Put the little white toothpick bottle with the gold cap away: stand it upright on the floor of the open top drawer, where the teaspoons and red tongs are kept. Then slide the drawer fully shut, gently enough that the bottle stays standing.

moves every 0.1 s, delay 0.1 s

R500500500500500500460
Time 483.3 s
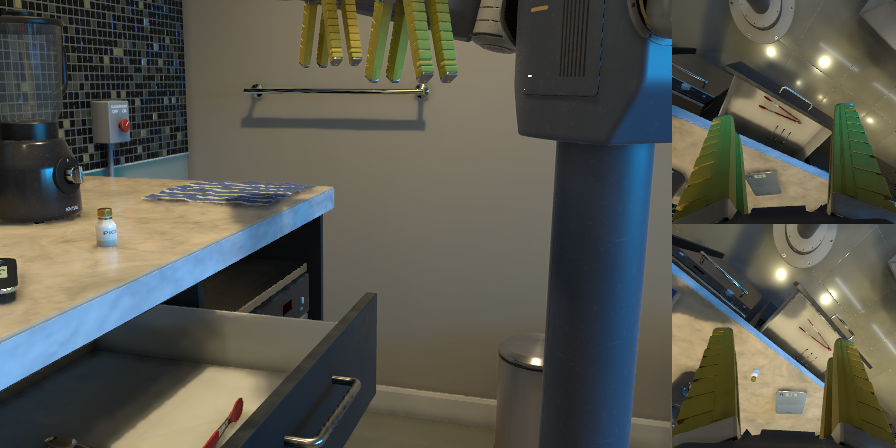C510 R499493533500600500537500407110e473445614 L524499470500600500537500407110e558458393

R496502500500500500460
R489505500500501500460
R479509499500502501460
R468513499500503501469
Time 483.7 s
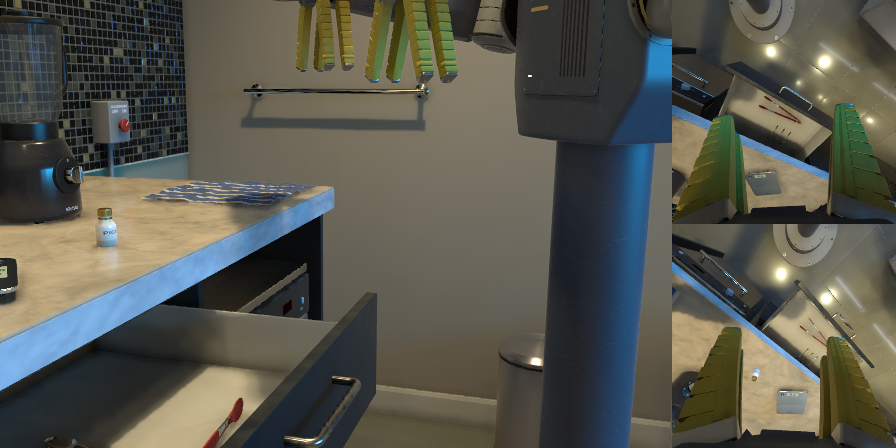C510 R496494533500600500536500407091e473446615 L524499470500600500537500407110e558458393

R460517499499504501500
R454520499499504502500
R452521498500505502500
R452521498500506502500
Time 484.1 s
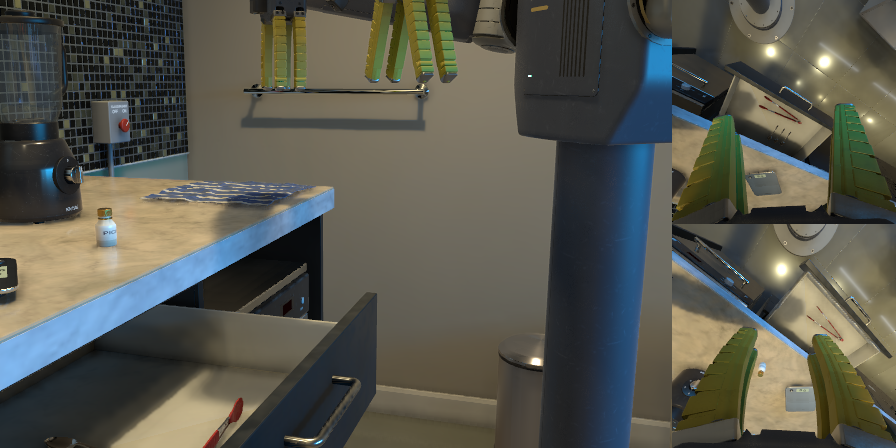C510 R479501531499600499531500405067e472449617 L524499470500600500537500407110e558458393

R451522498499506503500
R451523498499506503500
R452523498500506503500e496516493
R452523498500506503500
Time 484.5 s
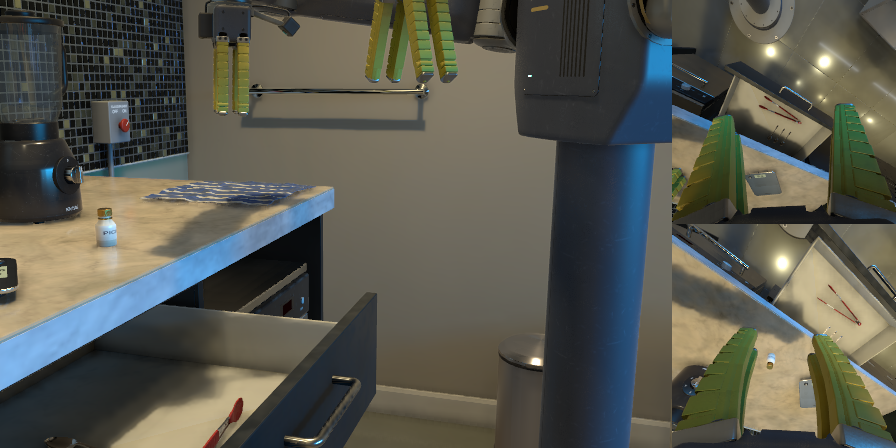C510 R458511530497600499522500402067e471454616 L524499470500600500537500407110e558458393

R452524498499506503500
R453525498499506503500
R454526498500506503500
R454527497500505503500
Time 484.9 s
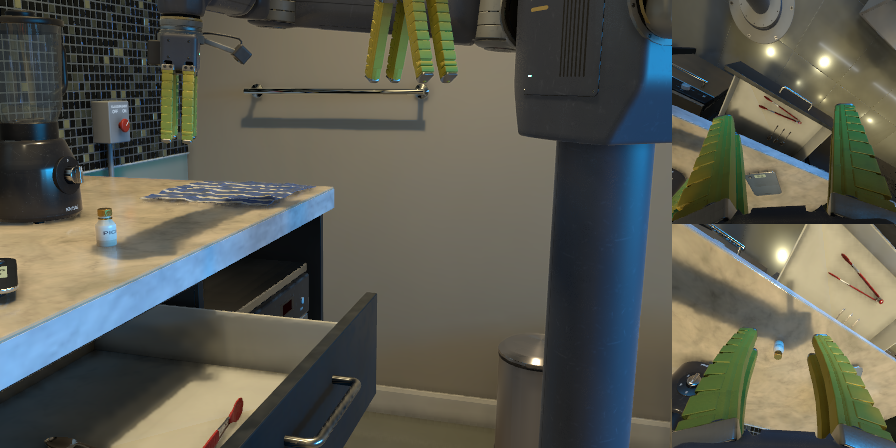C510 R438521528494600499514500401067e470460611 L524499470500600500537500407110e558458393

R456528497500505503500
R458528498500505503500
R464526498500504503500
R470523498499503502500
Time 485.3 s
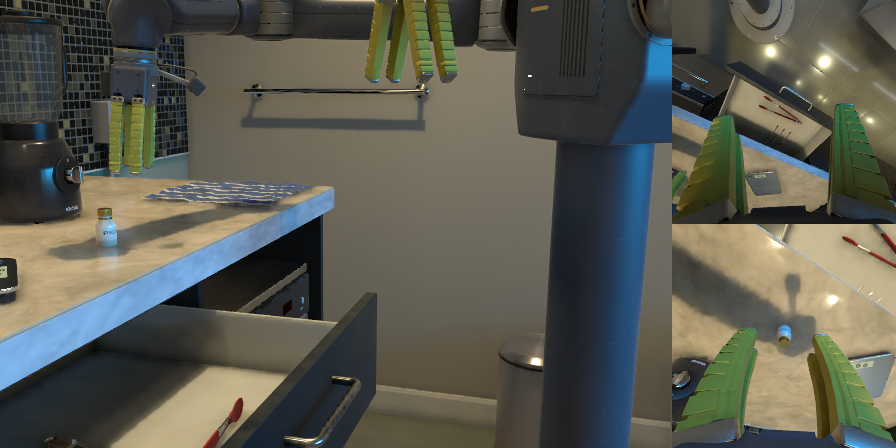C510 R420532527491600500506500400067e468467602 L524499470500600500537500407110e558458393

R479518498499502502500
R486512499
R493507499500501501500
hold
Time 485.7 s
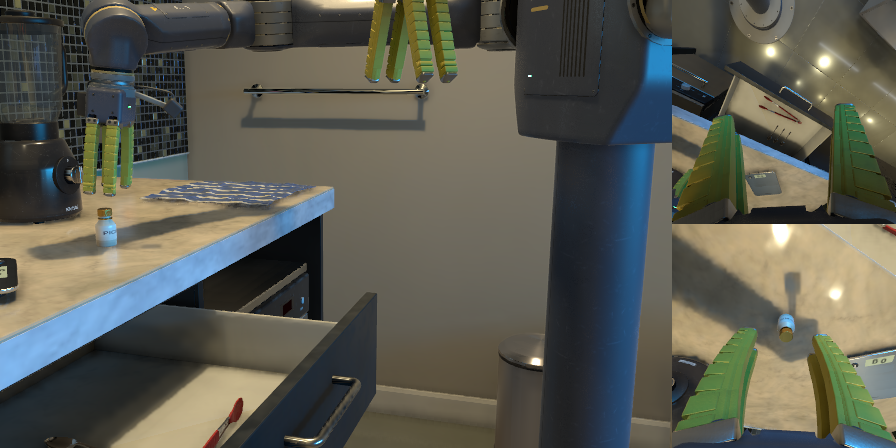C510 R412539526490600499504500400067e468472596 L524499470500600500537500407110e558458393

hold
R500500500
R499500500500500501490
R499504499
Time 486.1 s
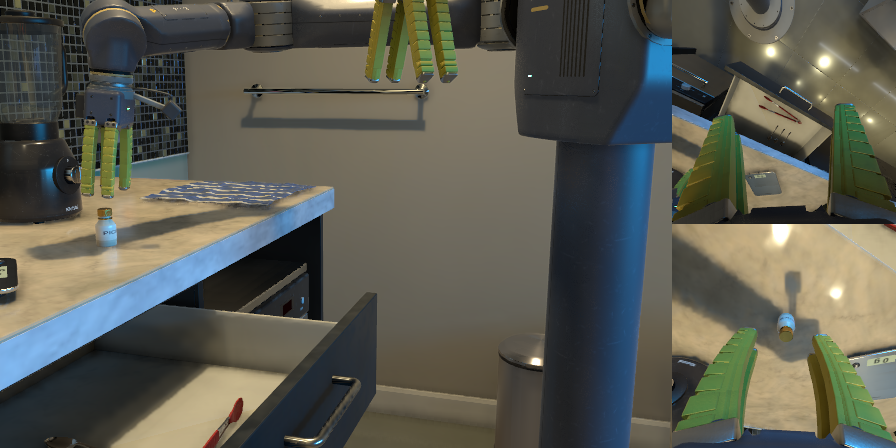C510 R412540526490599500503500400067e468472596 L524499470500600500537500407110e558458393

R499511499e500510497
R498521498e500516496
R498529498e501519495
R499529498e501518495
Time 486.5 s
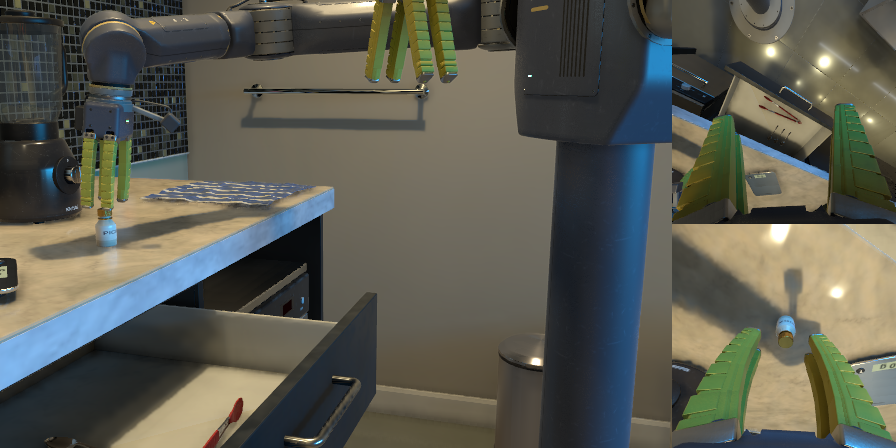C510 R411546525489599500503500400059e468476595 L524499470500600500537500407110e558458393

R499526499e501517496
R499520500
R499515500
R500508500
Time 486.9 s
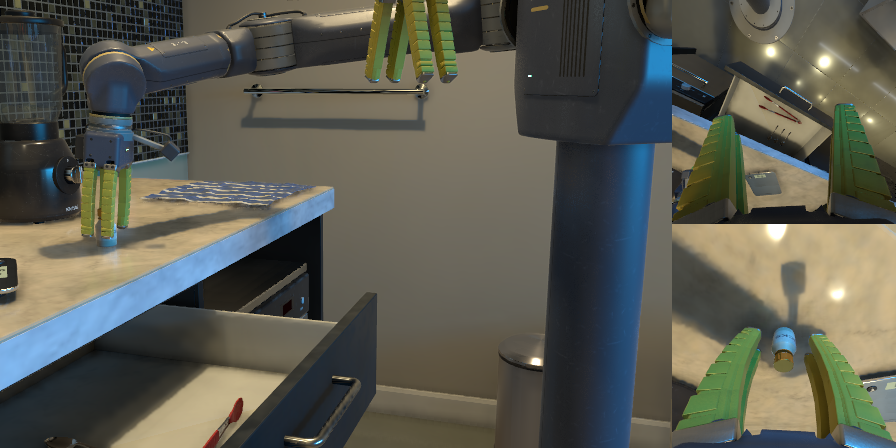C510 R411556525489599500503500400059e469482593 L524499470500600500537500407110e558458393

R500503500
R500500500
hold
R500500500500499500460
R500500500500499500460
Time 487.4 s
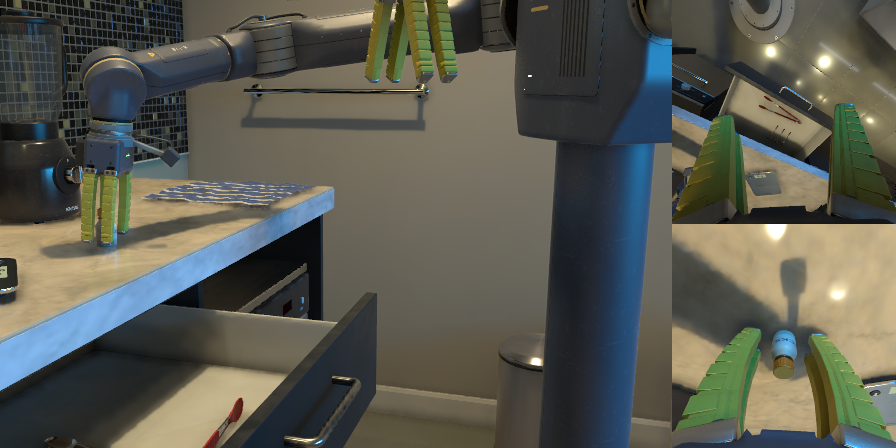C510 R411557525489599499503500400059e469484593 L524499470500600500537500407110e558458393

R500500500500500500460
hold
R500500500500500500460
R500500500500500500464
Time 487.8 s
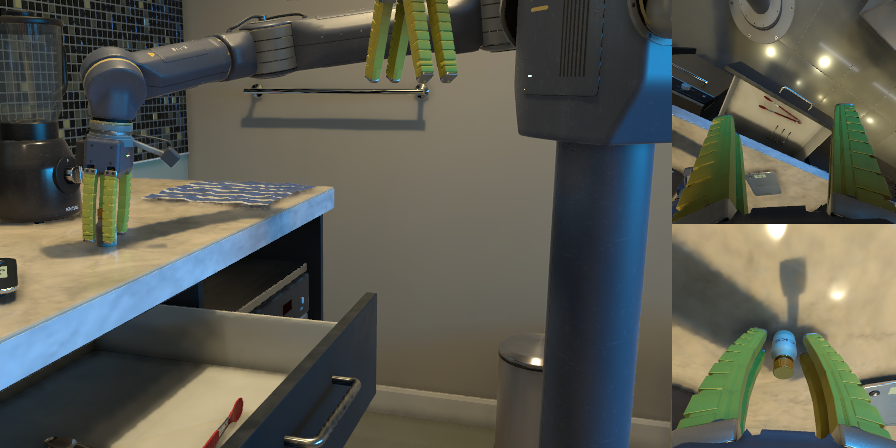C510 R411557525489599499504500400039e469484593 L524499470500600500537500407110e558458393

hold
hold
hold
hold
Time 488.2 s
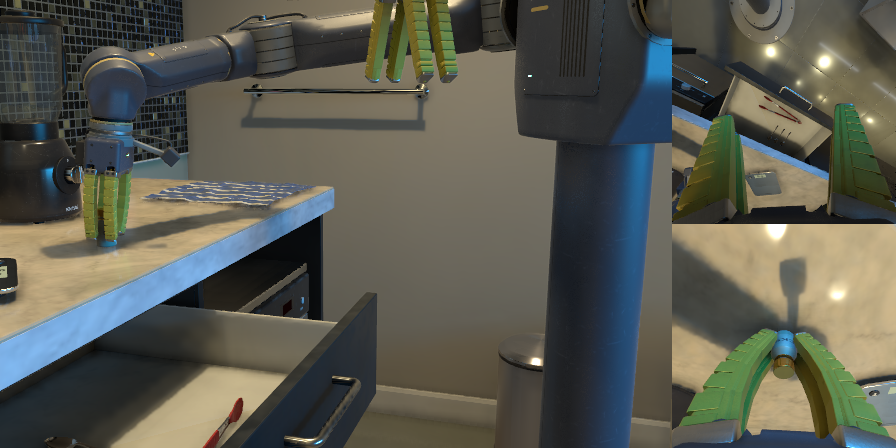C510 R411557525489599499504500400018e469484593 L524499470500600500537500407110e558458393

R501492500
R504484499500499500504
R514477496500496500500
R526476494500493500500
R539480490500490500500
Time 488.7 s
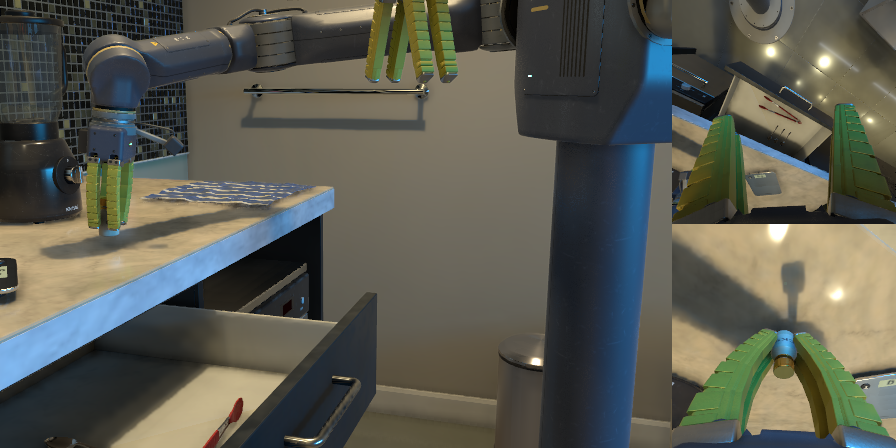C510 R413552524489599499506500400018e468480595 L524499470500600500537500407110e558458393

R548489488500488499500
R553496486500485499500
R553499486500484499500
R554500486501483499500e501502505
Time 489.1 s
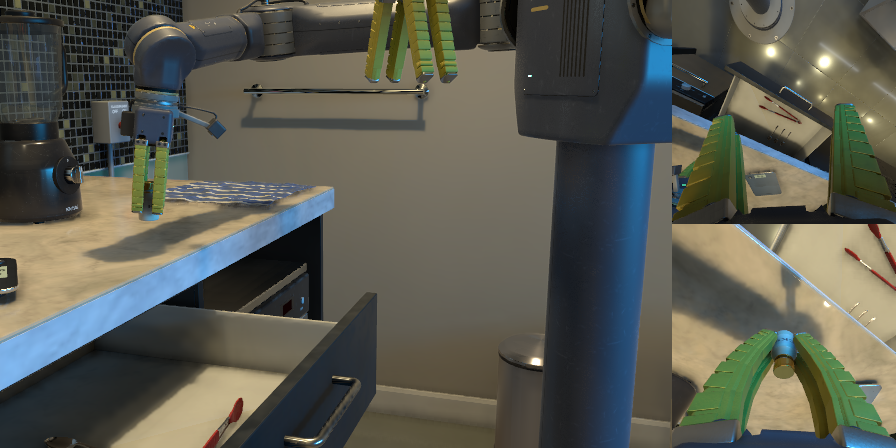C510 R432546520488599497523500403018e468476602 L524499470500600500537500407110e558458393

R554502486501483498500
R553507487500482498500
R550515488500482499500
R544527489500483499500
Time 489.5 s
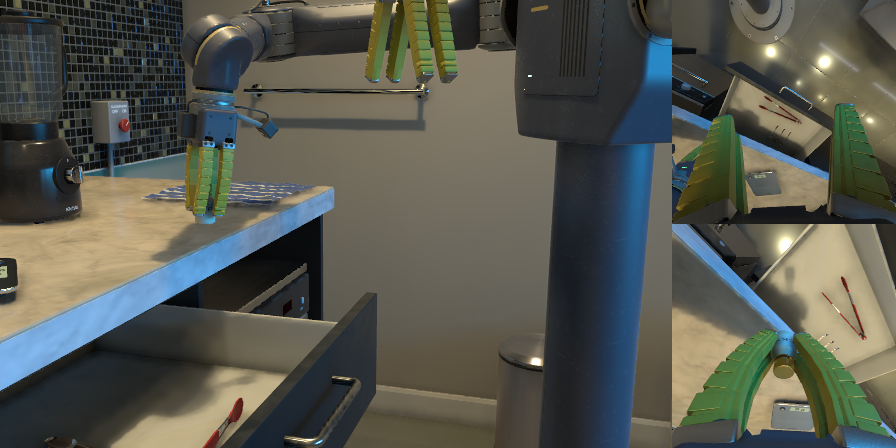C510 R455547516490599495546501411018e469476604 L524499470500600500537500407110e558458393

R536538490500483499500
R526547493500484499500
R517551496500486500500
R509553498499488500500e506535497
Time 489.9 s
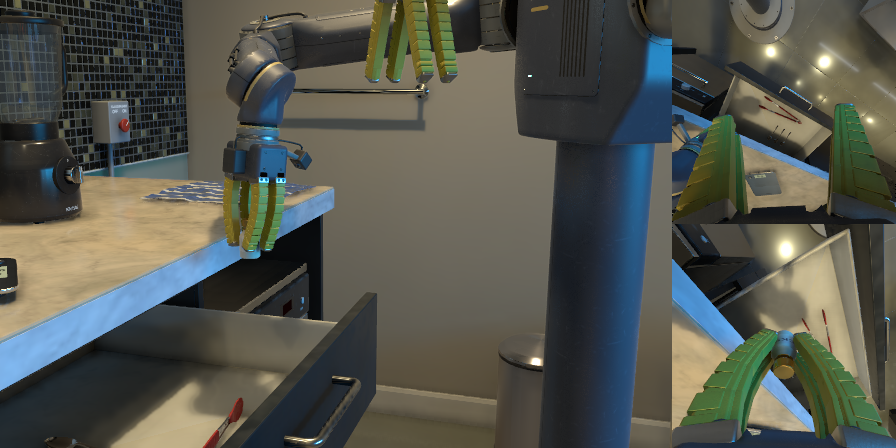C510 R470562513492599494567501425018e469484600 L524499470500600500537500407110e558458393

R505554499499490500500e507536497
R503554500e508535496
R501553500500498500500e509534494
R500551501e507526492
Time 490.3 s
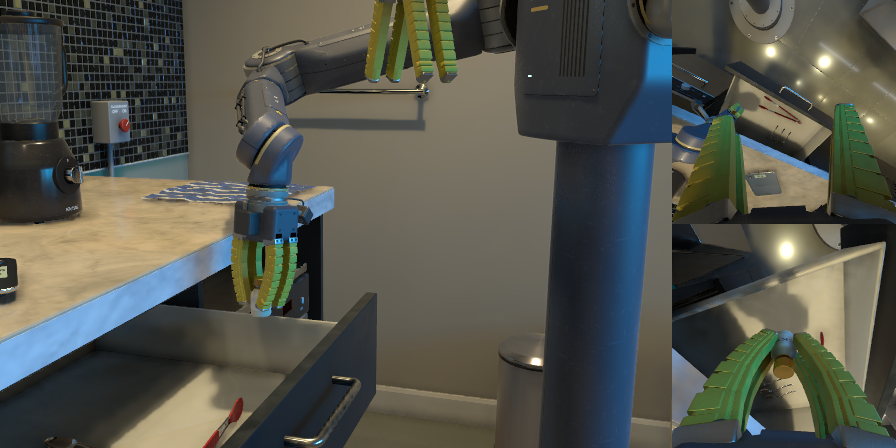C510 R473584512493599492576500435018e472499599 L524499470500600500537500407110e558458393

R499546501e505518490
R499537500e505516492
R500530500
R500522500
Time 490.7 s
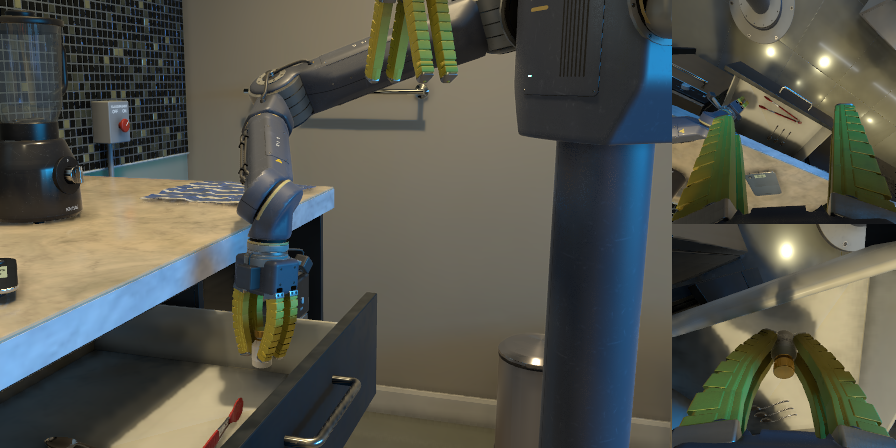C510 R473604512494600493577500436018e475508595 L524499470500600500537500407110e558458393

R500514500
R500506500
hold
R500500500
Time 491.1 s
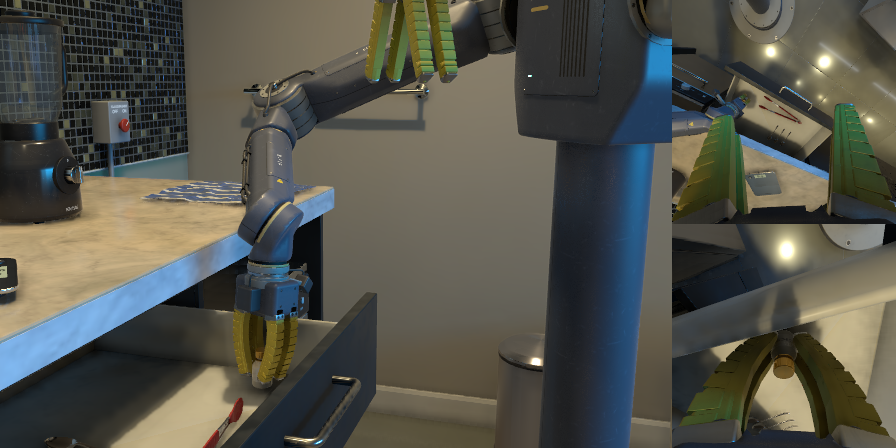C510 R473611512493599492576500436018e477512594 L524499470500600500537500407110e558458393

hold
hold
R500502500
R500504500
R500505500
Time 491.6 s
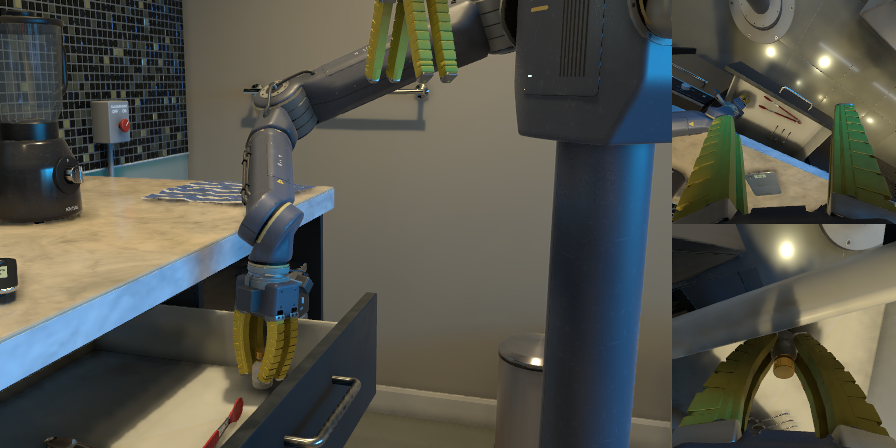C510 R473611512493599492576500436018e477513594 L524499470500600500537500407110e558458393

R500505500
R500505500
R500500500
R500499500500500500490
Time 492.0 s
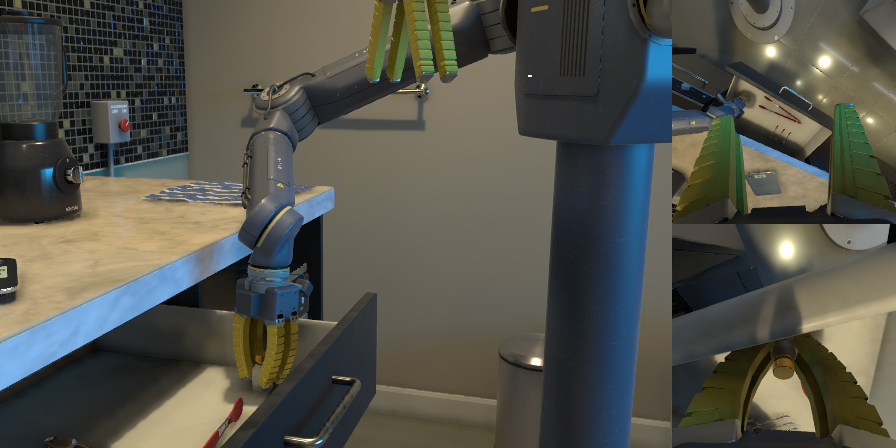C510 R473612512493599492576500435018e477513593 L524499470500600500537500407110e558458393

hold
hold
hold
hold
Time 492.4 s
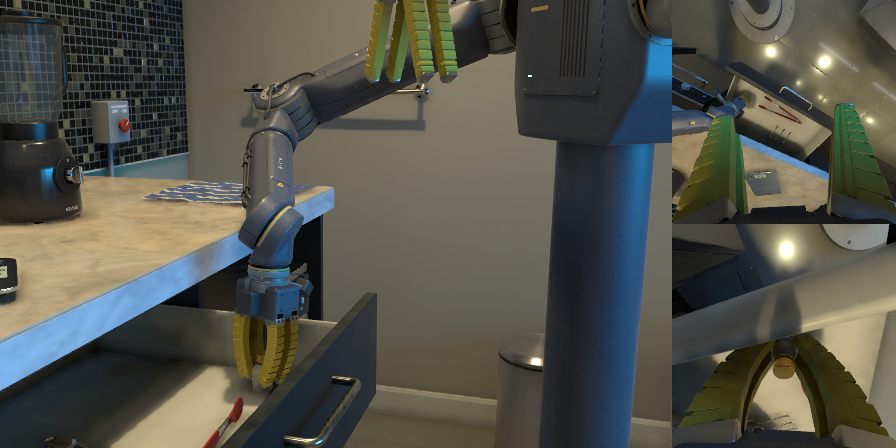C510 R473612512493599492576500436018e477513593 L524499470500600500537500407110e558458393

R500500500500500500525
hold
hold
hold
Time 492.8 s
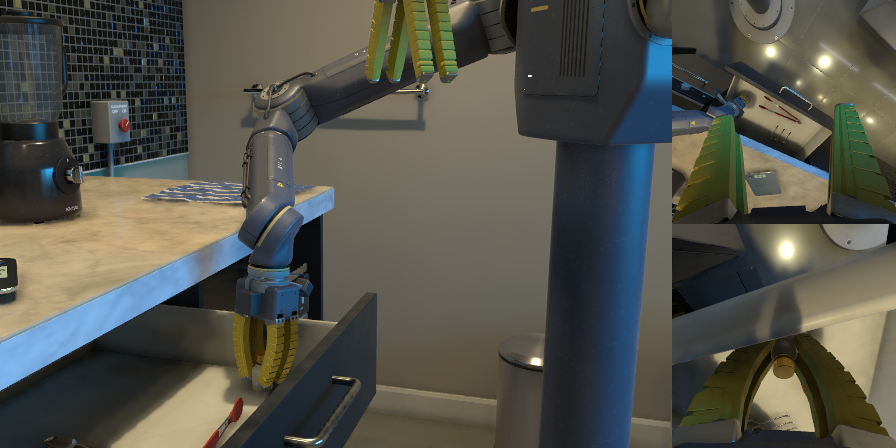C510 R473612512493599492576500436018e477513593 L524499470500600500537500407110e558458393

hold
hold
hold
hold
R500492500500500500516
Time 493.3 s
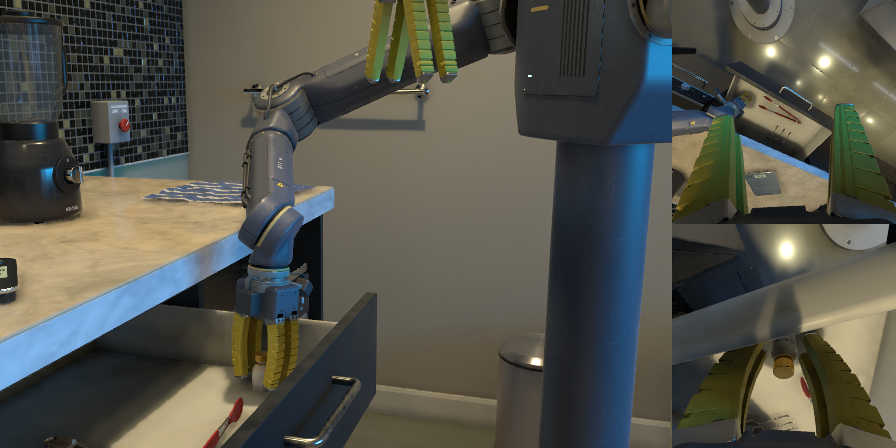C510 R473612512493599492576500436043e477513593 L524499470500600500537500407110e558458393

R500482500
R500468500
R500458500
R501449499500501501500
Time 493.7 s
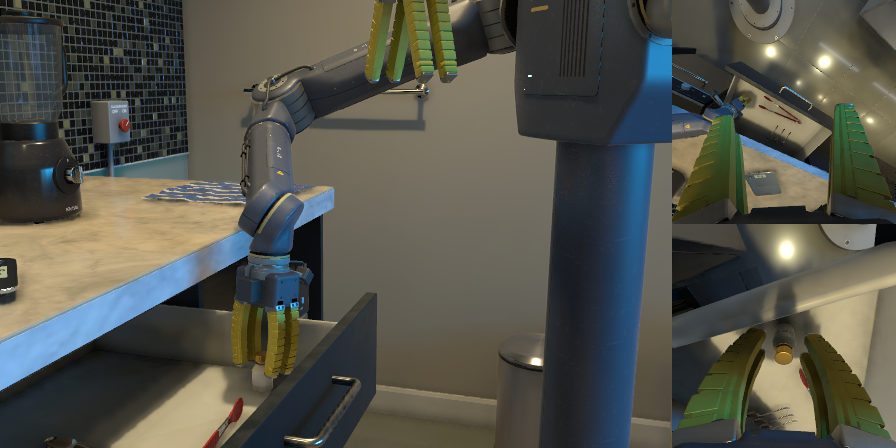C510 R473605512493599492576500435053e475508595 L524499470500600500537500407110e558458393

R503446499500503501500
R511447497500508503500e493471504
R520451495500513506500e494476496
R530462492500516508500e495484485
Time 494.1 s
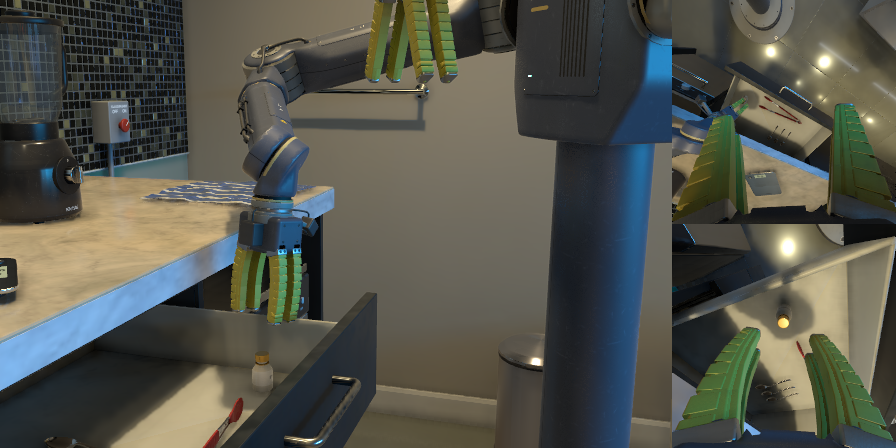C510 R475583512490599492573502431061e471495597 L524499470500600500537500407110e558458393

R536474489500517508500
R539485488500517508500
R540493489500517508500e500495457
R540498489500517508500e501489449
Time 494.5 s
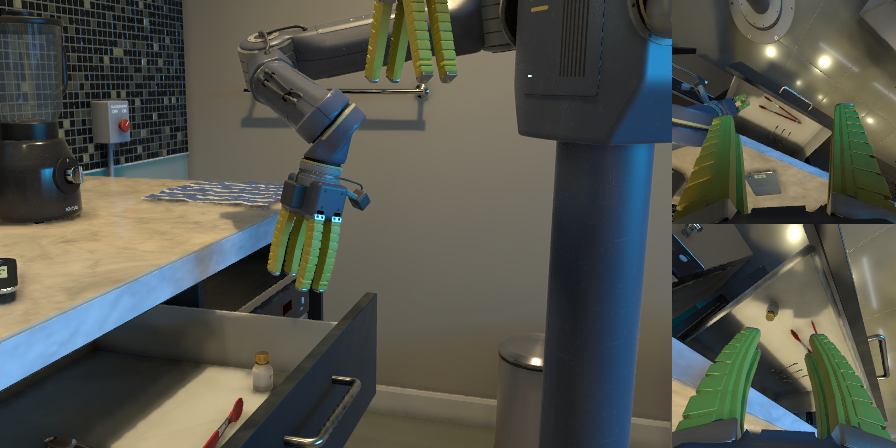C510 R489571509476597495554509416061e470490588 L524499470500600500537500407110e558458393

R539499489500517508500e504484441
R538500489500517508500e508483436
R538501490500517508500e513484434
R538507490500517508500e519490432
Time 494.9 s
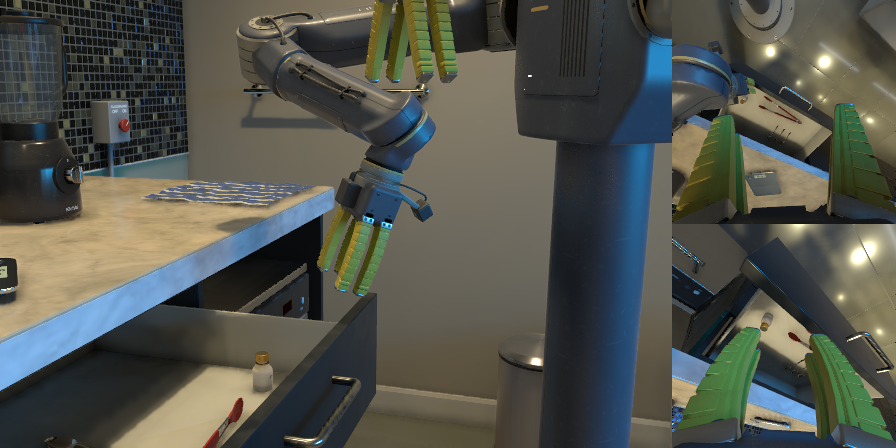C510 R506570505464593501530513406061e473485564 L524499470500600500537500407110e558458393

R536515490500517508500e525499435
R529527492500517508500e526517447
R521537495499516507500
R512540498499513506500
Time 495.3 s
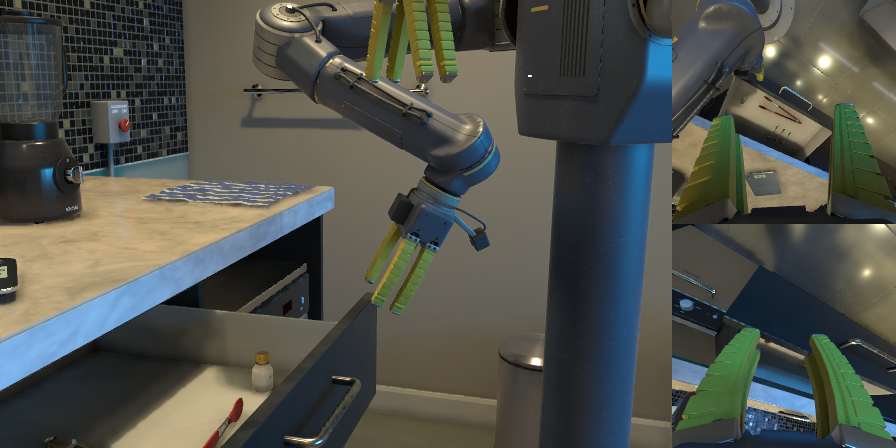C510 R520576502454588510504514401061e483485538 L524499470500600500537500407110e558458393

R504536500500510505500
R500526500500507503500
R499517501
R500508501499501500500
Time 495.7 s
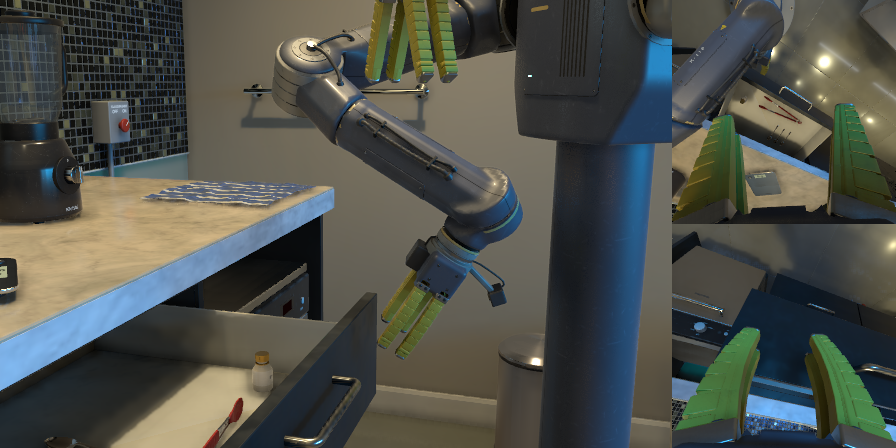C510 R523591501449585518487513402061e491498532 L524499470500600500537500407110e558458393

R500503500
R500500499500500500500
hold
R499500500
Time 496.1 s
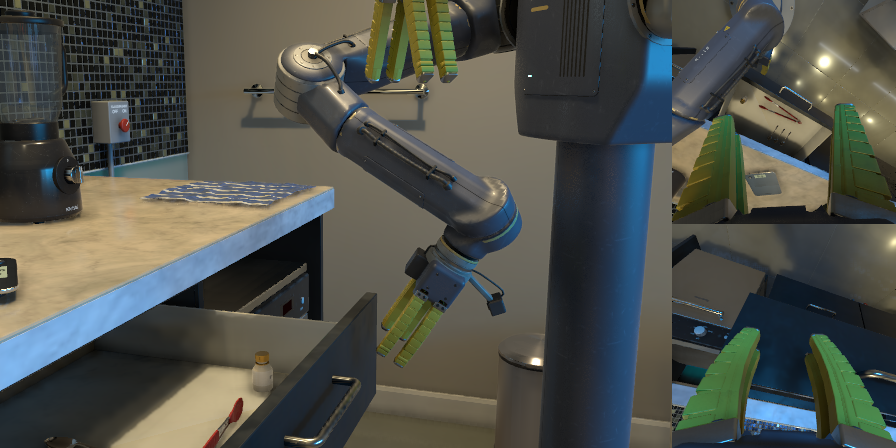C510 R523593502450585518486512402061e491499532 L524499470500600500537500407110e558458393

R495500502
R490500504
R487500505
R486500505
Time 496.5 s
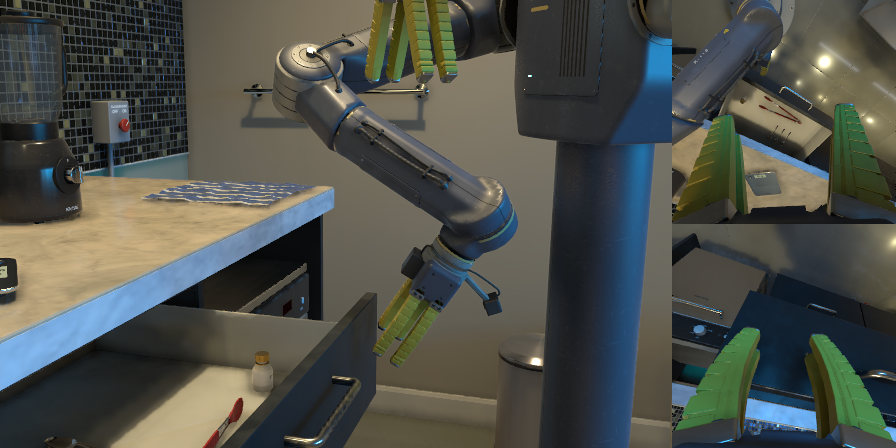C510 R521593502449584518486512402061e490499533 L524499470500600500537500407110e558458393

R482500506e492489508
R475500508e490486511
R466500512e486488521
R459499514e483490528
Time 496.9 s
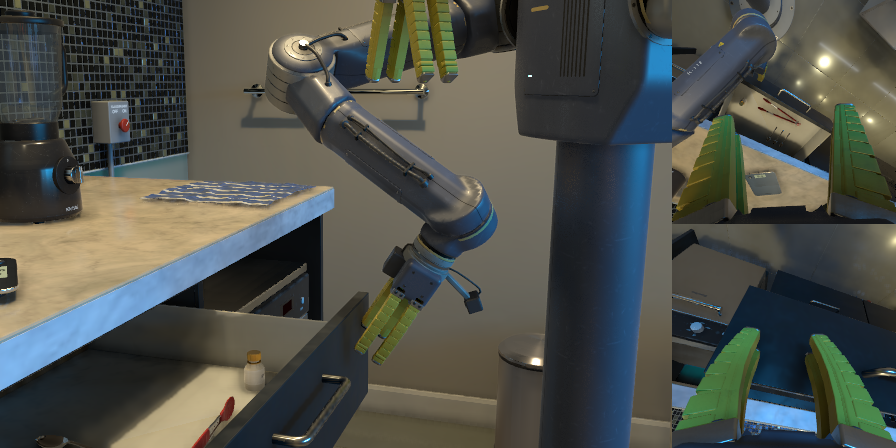C510 R514593504450585518486512402061e486495537 L524499470500600500537500407110e558458393

R455499516
R453499516
R452500517
R452500517
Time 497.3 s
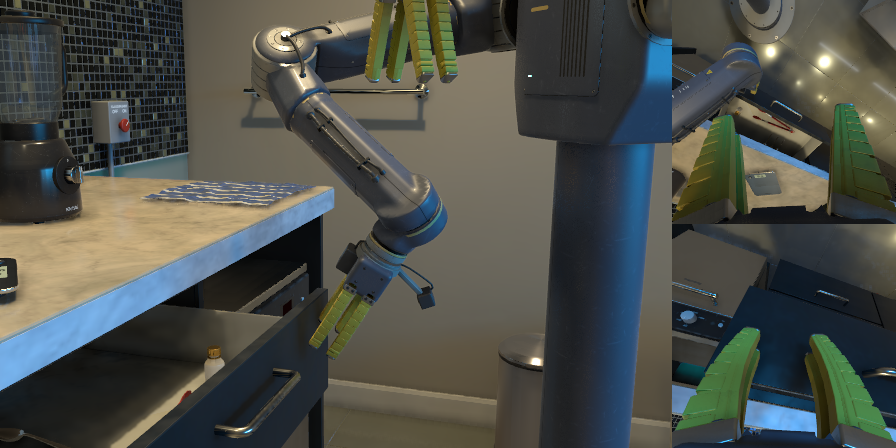C510 R496593510450585518486512402061e479491549 L524499470500600500537500407110e558458393

R452499517
R453499517e490494532
R453499517
R455500516
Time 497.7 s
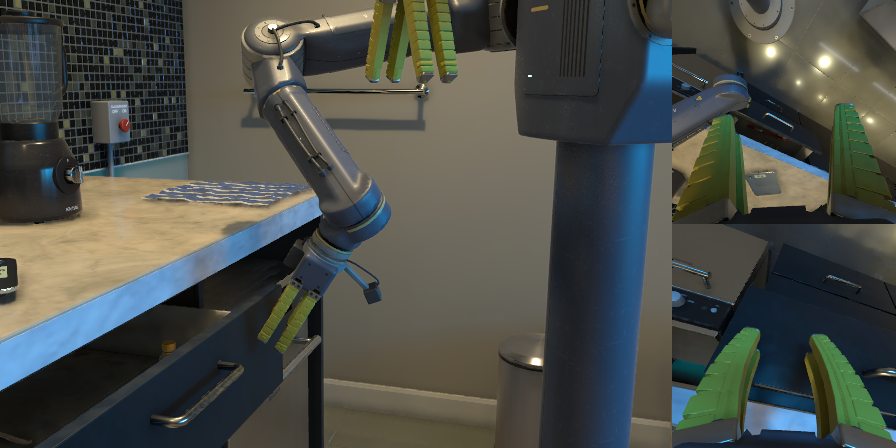C510 R477593515450585518486512402061e474488562 L524499470500600500537500407110e558458393

R459500514
R464500513
R470499510
R476499508
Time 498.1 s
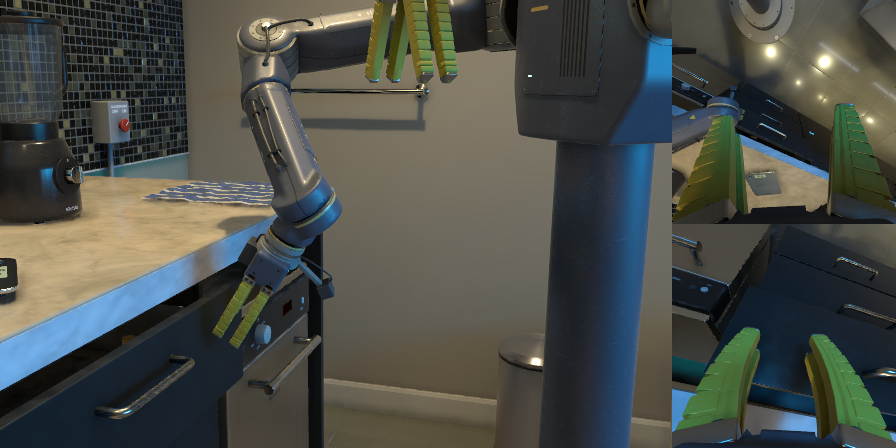C510 R460593520450585518486512402061e471486572 L524499470500600500537500407110e558458393

R483499506
R488499504
R494500502
hold
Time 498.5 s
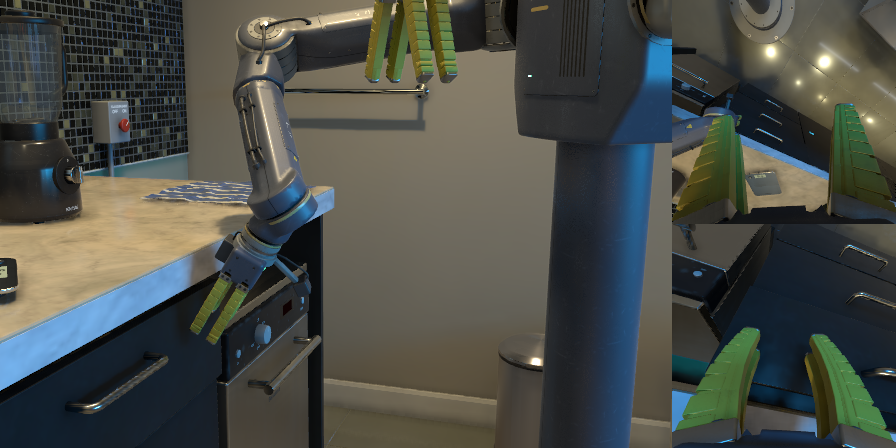C510 R452593523450585518486512402061e470485576 L524499470500600500537500407110e558458393

hold
hold
R499500500
R497500501
R496500502
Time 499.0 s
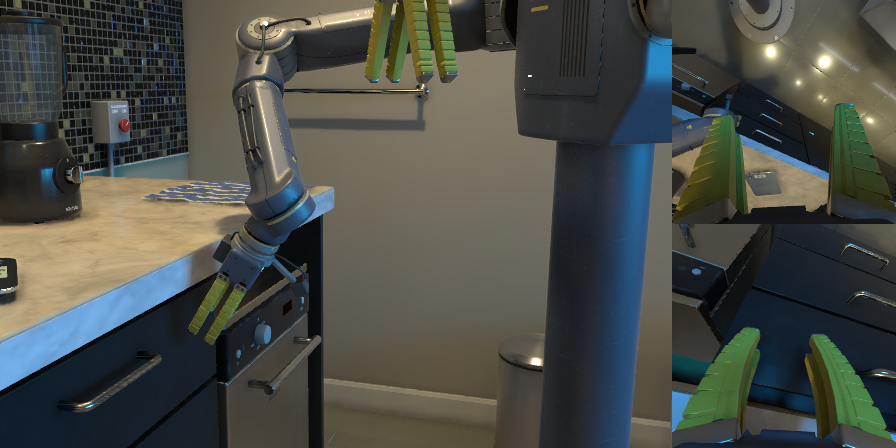C510 R451593523450585518486512402061e470485576 L524499470500600500537500407110e558458393

R496500502
R496500501
R496500501
R496500501
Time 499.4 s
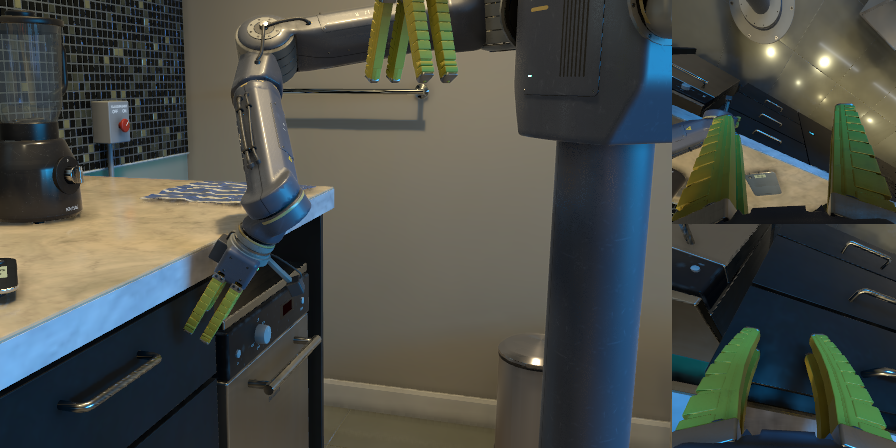C510 R449593524450585518486512402061e470485577 L524499470500600500537500407110e558458393

R495500502
R493500502
R500500500500500500500
hold
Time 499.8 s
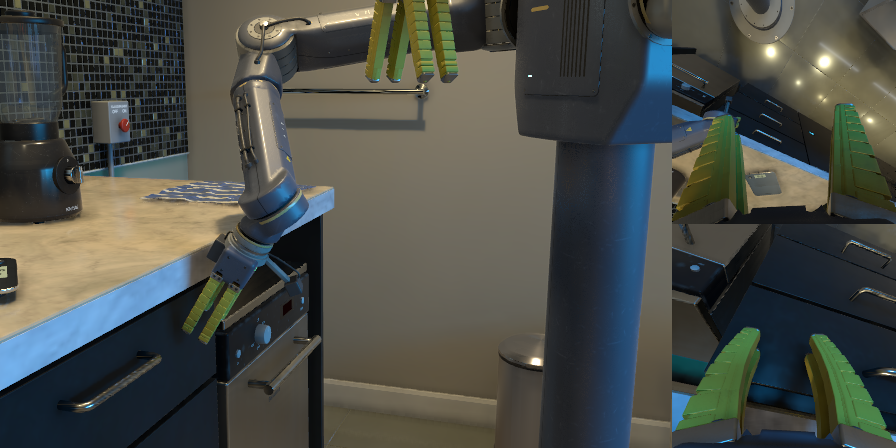C510 R449593524450585518485512402061e470486577 L524499470500600500537500407110e558458393

hold
hold
hold
hold
R500500500500499500529
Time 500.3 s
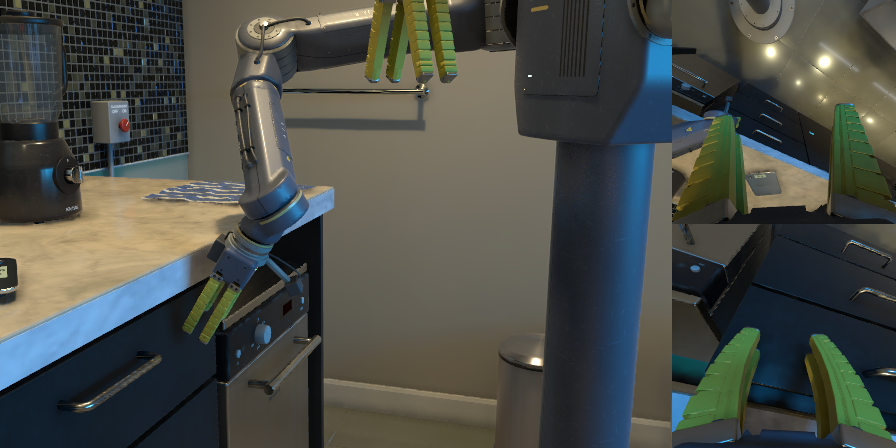C510 R449593524450585518486512402061e470485577 L524499470500600500537500407110e558458393

R505499498
R511497496
R521494493
R528493491
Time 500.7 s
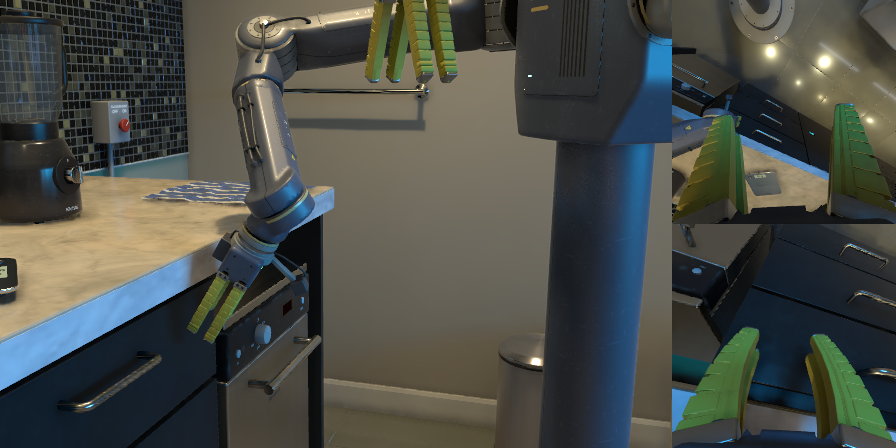C510 R452592523450585517486512402068e470485576 L524499470500600500537500407110e558458393

R533492488
R534492488
R531492489
R525494492
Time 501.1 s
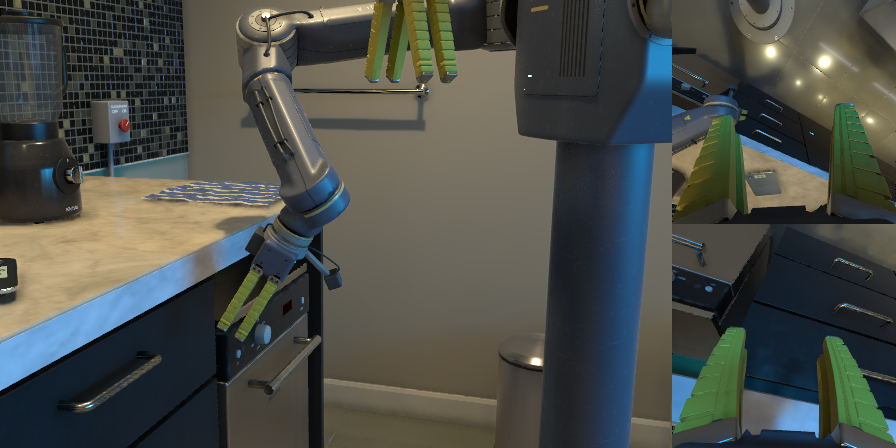C510 R466589519450585517487512402091e471483570 L524499470500600500537500407110e558458393

R517496494
R511497496
hold
R502500500
